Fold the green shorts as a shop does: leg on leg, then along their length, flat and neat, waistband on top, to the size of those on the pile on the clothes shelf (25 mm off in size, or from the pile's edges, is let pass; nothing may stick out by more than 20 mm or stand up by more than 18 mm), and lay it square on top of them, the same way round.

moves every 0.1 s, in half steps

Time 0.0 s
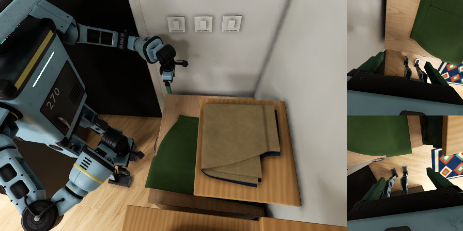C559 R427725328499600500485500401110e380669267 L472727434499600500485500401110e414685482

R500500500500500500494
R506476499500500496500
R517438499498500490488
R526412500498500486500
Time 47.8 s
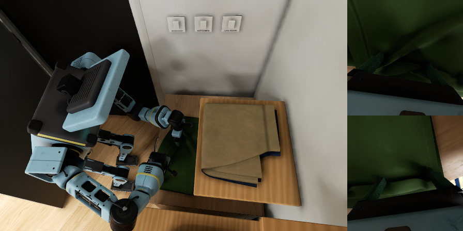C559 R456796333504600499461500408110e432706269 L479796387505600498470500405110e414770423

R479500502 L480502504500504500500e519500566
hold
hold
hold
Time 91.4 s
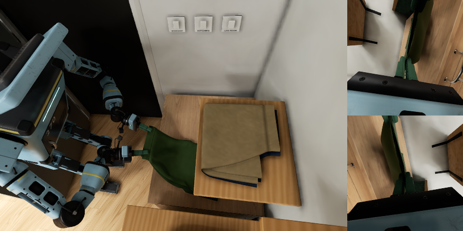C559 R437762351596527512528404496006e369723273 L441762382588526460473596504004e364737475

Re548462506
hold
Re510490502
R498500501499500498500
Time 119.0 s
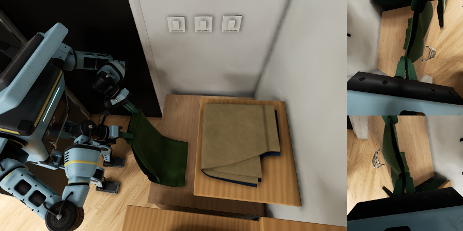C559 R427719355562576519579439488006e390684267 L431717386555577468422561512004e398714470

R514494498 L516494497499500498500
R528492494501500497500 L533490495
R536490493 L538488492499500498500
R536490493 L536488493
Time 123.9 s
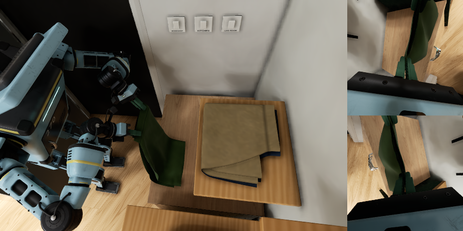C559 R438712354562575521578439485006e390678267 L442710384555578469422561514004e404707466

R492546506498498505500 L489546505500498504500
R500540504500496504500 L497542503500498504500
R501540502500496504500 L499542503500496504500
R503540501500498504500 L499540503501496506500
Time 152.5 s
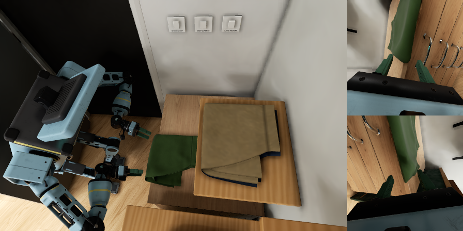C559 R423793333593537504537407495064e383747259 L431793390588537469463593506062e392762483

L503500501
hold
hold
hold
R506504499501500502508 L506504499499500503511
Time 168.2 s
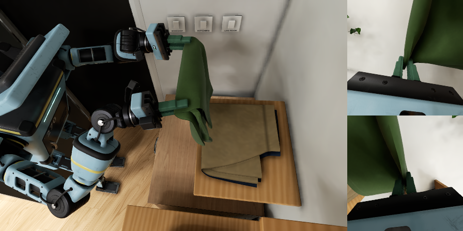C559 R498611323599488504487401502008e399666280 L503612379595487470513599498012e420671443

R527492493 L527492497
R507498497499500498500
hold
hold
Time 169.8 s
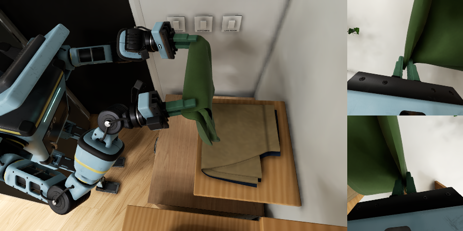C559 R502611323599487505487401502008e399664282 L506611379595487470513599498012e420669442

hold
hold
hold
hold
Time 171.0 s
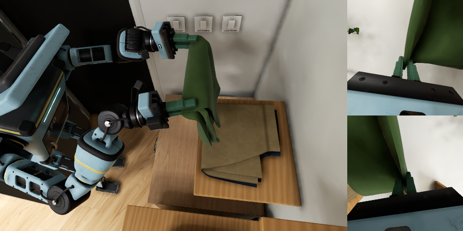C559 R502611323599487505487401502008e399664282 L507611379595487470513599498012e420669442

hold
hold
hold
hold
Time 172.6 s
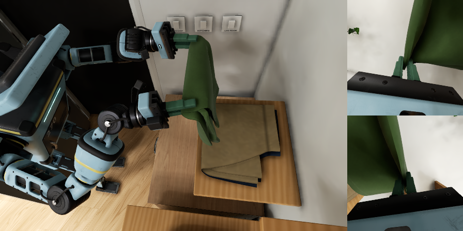C559 R502611323599487505487401502008e399664282 L507611379595487470513599498012e420669442

hold
hold
hold
hold
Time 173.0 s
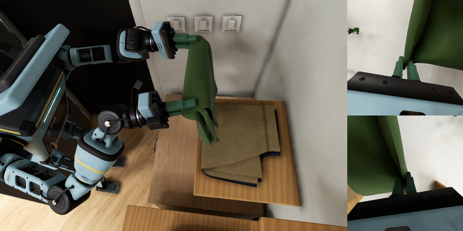C559 R502611323599487505487401502008e399664282 L507611379595487470513599498012e420669442

hold
hold
hold
hold
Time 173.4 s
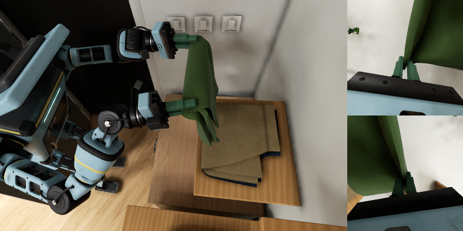C559 R502611323599487505487401502008e399664282 L507611379595487470513599498012e420669442

hold
hold
hold
B504499500
B514495500
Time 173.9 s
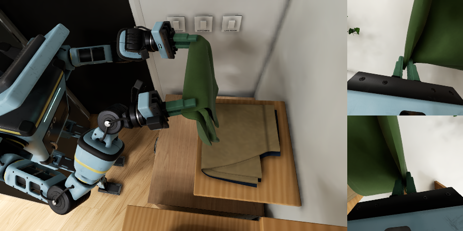C559 R502610322599487505487401502008e400664282 L507610379594486470514599498012e421669442

B528490500
B542486500
B551484500
L510504498 B554482500
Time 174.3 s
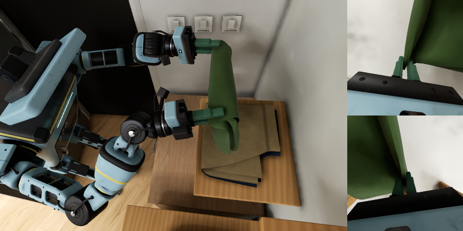C559 R521611314599487505487401502008e416664274 L526611370595487470513599498012e436669434

B552483500
B545485500
B534488500
B521493501
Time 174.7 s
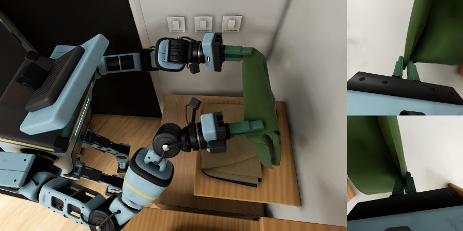C559 R538611306599487505487401502008e435664265 L543611362595487470513599498012e455669425

hold
hold
hold
hold
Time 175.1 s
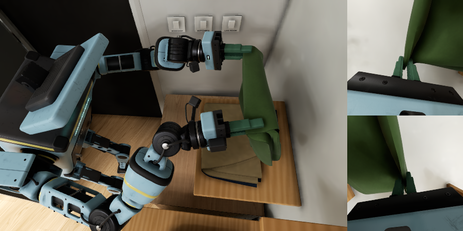C559 R538610306599487505487401502008e437664265 L543610362595486470514599498012e457669425

R505502496
hold
hold
hold
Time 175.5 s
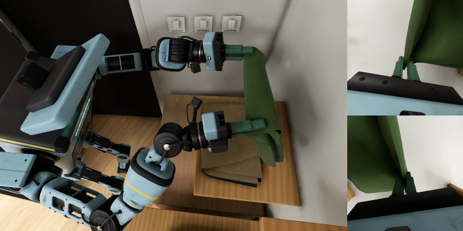C559 R539611306599487505487401502008e437664265 L544611362595487470513599498012e457669425

hold
hold
R500500500 L500500500
hold
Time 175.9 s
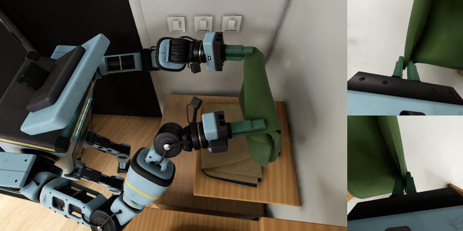C559 R539611306599487505487401502008e437664265 L544611362595487470513599498012e457669425

hold
hold
hold
hold
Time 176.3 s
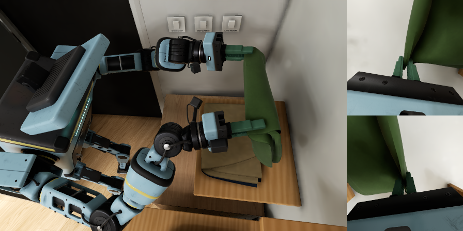C559 R539611306599487505487401502008e437664265 L544611362595487470513599498012e457669425

hold
hold
hold
hold
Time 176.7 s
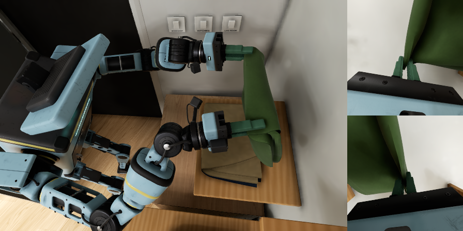C559 R539611306599487505487401502008e437664265 L544611362595487470513599498012e457669425

hold
hold
hold
hold
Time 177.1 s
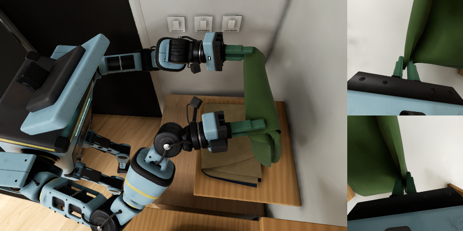C559 R539611306599487505487401502008e437664265 L544611362595487470513599498012e457669425

hold
hold
hold
hold
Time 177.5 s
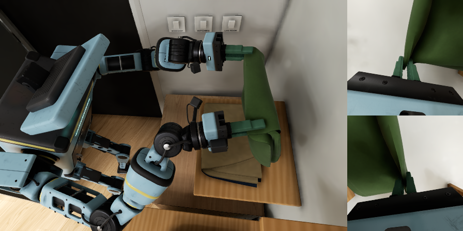C559 R539611306599487505487401502008e437664265 L544611362595487470513599498012e457669425

hold
hold
hold
hold
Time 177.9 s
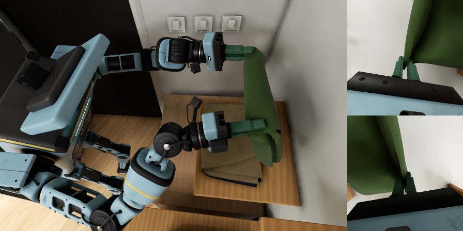C559 R539611306599487505487401502008e437664265 L544611362595487470513599498012e457669425

hold
hold
hold
hold
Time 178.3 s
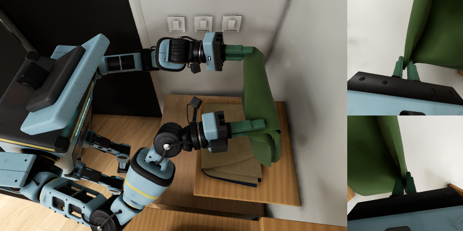C559 R539611306599487505487401502008e437664265 L544611362595487470513599498012e457669425

hold
hold
hold
hold
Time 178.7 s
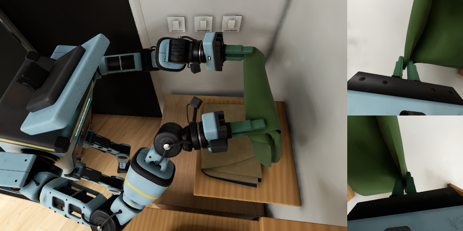C559 R539611306599487505487401502008e437664265 L544611362595487470513599498012e457669425

hold
R513500499 L513500501
R525500498 L526500500
R532502499 L532502499
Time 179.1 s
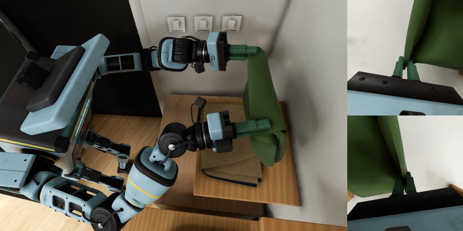C559 R543611305599487505487401502008e437664267 L547611362595487470513599498012e457668423

R532504499 L534504498
R534504498 L534506498501500497500
R536506498 L536506498
R539510499 L539508501500500500500
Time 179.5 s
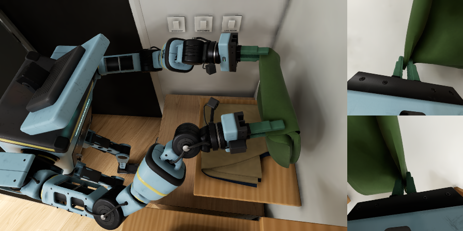C559 R550612305599487505487401502008e439661272 L554612361594486470514599498012e457666420

R541510500 L541510500
R540510498 L541512500
R537512499 L539514499
R532514499 L532514499
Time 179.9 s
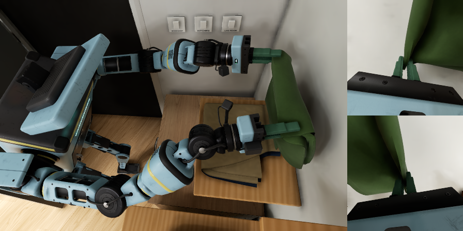C559 R560615305599487505487401502008e440658279 L564616361594486470514599498012e457662415

R528512499 L527512502
R520512500 L522512499
R515514500 L518514501
R513514499 L512514502
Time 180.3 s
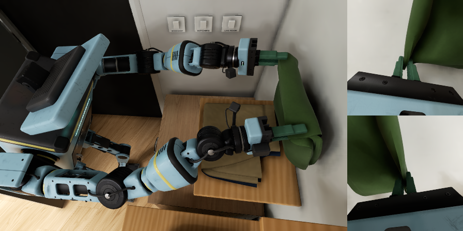C559 R564618305599487505487401502008e441656284 L569618361594486470514599498012e456659411

R509514501 L509512501
R505508502 L505508502
hold
hold
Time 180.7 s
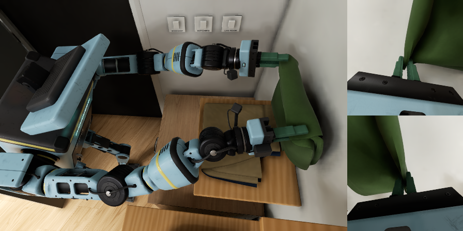C559 R565620305599487505487401502008e441656286 L570620361594486470514599498012e456660411

hold
hold
hold
R499498498
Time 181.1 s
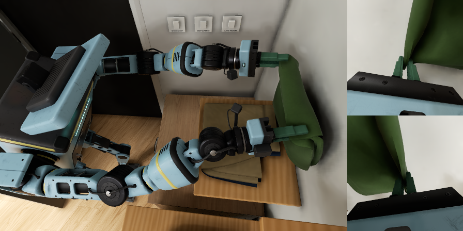C559 R565620305599487505487401502008e441656286 L570620361594486470514599498012e456660411

L498498501
R497498499
L498500501
hold
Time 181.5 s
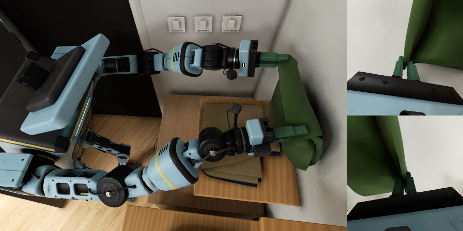C559 R565620305599487505487401502008e441657285 L570620361594486470514599498012e456660411

hold
hold
hold
hold
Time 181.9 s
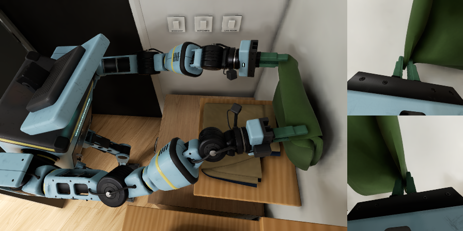C559 R565620305599487505487401502008e441657285 L570620361594486470514599498012e456660411

hold
hold
hold
hold
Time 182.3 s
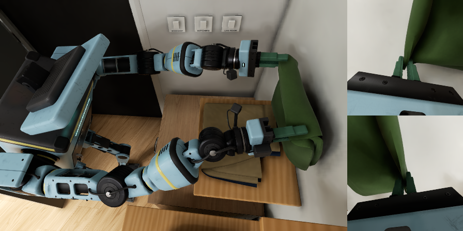C559 R565620305599487505487401502008e441657286 L570620361594486470514599498012e456660411

hold
hold
hold
hold
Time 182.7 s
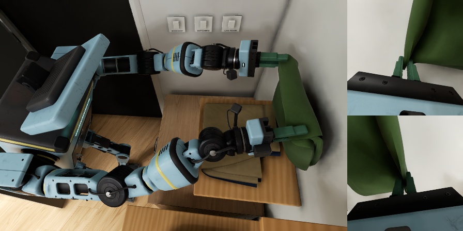C559 R565620305599487505487401502008e441657286 L570620361594486470514599498012e456660411

hold
hold
hold
hold
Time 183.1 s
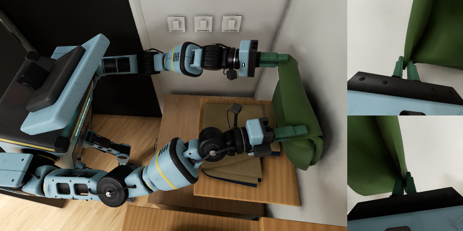C559 R565620305599487505487401502008e441657286 L570620361594486470514599498012e456660411

hold
R496510500 L496510502
R493522499501500497500 L494522501
R493528499 L492528501
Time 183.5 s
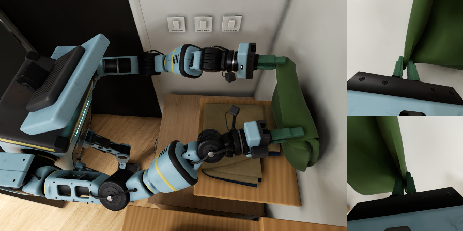C559 R564623305599486505486401501008e441660283 L569623361595487470514599498012e457663412

R491524499 L492526501
R487524501 L490526502
R487526499 L487526501
R488526497500500500500 L487526499500500500500
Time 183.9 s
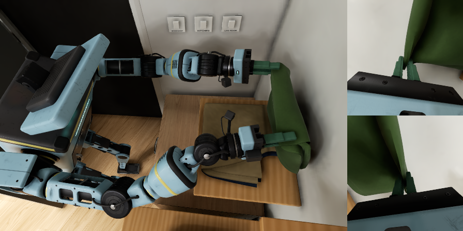C559 R561629305599486505486401501008e441667279 L566629361594486470514599498012e457670416

R488526497 L487528499
R486526497500500500500 L487528499501500502500
R486526497501500502500 L486526497
R486524497501500502500 L486526497499500503500
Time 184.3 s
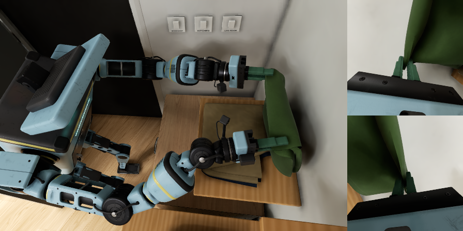C559 R559634305599487505487401501008e440673275 L564634361595488470513599499012e457677418

R486526497 L487526499499500503500
R486526497499500503500 L487524499501500502500
R486524497 L487524499502500504500
R486522497501500502500 L485522500
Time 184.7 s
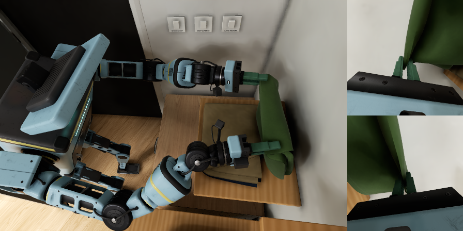C559 R556640304599490505490401502008e438678272 L561640360595490470510599498012e456682420

R484522498501500502500 L482522499501500502500
R480520500502500504500 L481520502500500504500
R478518501500500504500 L479518502
R477514501500500504500 L477514501502500504500
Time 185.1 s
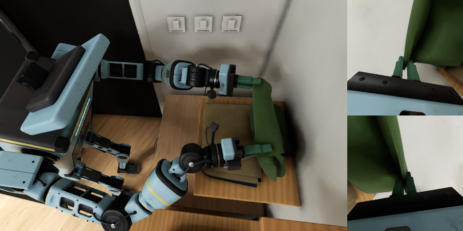C559 R551645305600493505493400501008e437683268 L556645360595493470507600499012e455687423

R477514501 L475514502502498504500
R475512502502500504500 L473512503500498504500
R473512503502500504500 L474512505500500504500
R481506502 L484506503
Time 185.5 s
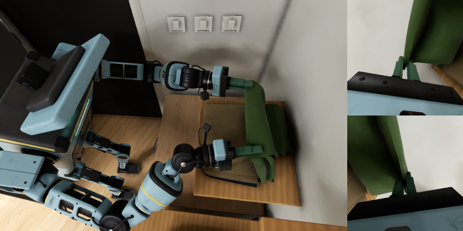C559 R545648305600496505496400500008e434686265 L550648361595496470504600499012e454691426

hold
hold
hold
hold
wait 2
